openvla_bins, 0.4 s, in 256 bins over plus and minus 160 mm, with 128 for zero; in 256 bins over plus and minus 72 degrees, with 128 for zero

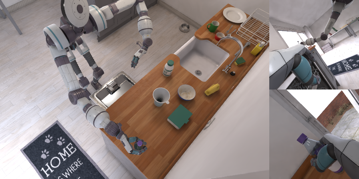R 67 382 1247, 97 9 21, 2 88 -47, 5, tips 22 43 149, 31 75 151, 6 63 150. L -1 -244 1823, -31 84 45, 35 -34 87, 62, tips 21 -17 154, 30 -99 155, 5 -99 154. Base. Camera 2147, 5 -48 -87

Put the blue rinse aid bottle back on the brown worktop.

160 148 134 128 131 129 0 128 128 128 128 128 128 128 128 128 128 128 128 128 128 128 132 128 128 128 128 128 128 128 128 128 128 128 128
